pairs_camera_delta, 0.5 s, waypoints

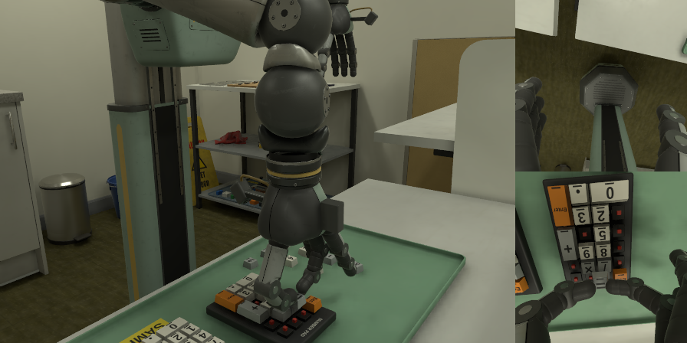R 46 149 510, 5 95 30, 63 -26 73, 10, tips 0 -15 129, 23 82 143, 0 12 131, -23 91 139. L 178 -235 1015, 2 96 27, -53 24 -81, 126, tips 0 76 145, 23 -74 147, 0 -74 147, -23 -74 147. Base. Camera 327, -2 -96 -27

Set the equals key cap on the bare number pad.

R: position x=-3 y=+6 z=-13 rotation rx=-0.2 ry=+0.2 rz=+0.2 grip=-10 thumb thumb_x=+0 thumb_y=+4 thumb_z=-2 index index_x=+0 index_y=+0 index_z=+0 middle middle_x=+0 middle_y=-4 middle_z=-2 ring ring_x=+0 ring_y=+0 ring_z=+0 | L: position x=+0 y=+0 z=+0 rotation rx=-0.1 ry=+0.0 rz=+0.0 | base forward=+0 left=+0 turn_left=+0.0
